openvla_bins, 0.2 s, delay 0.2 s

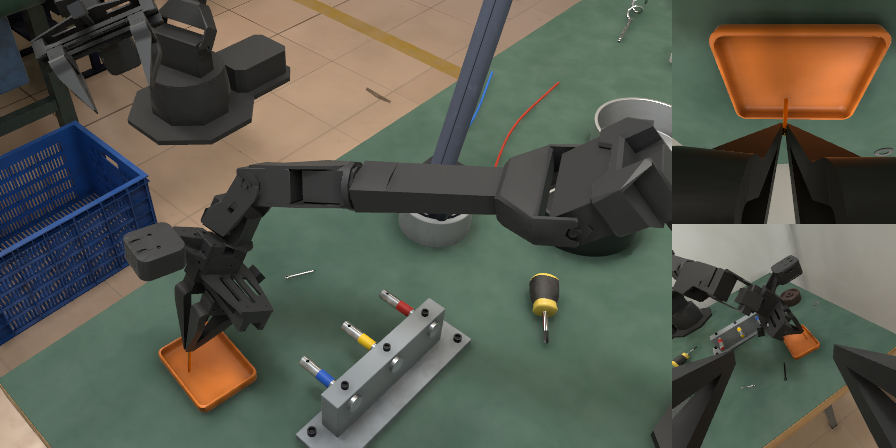R -246 -150 788, 40 86 -31, -91 41 -5, 66. L -160 129 752, -42 84 35, 59 55 -59, 3. Camera 664, 0 -72 -69

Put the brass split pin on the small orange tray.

128 128 128 128 128 128 255 134 131 138 129 128 128 5
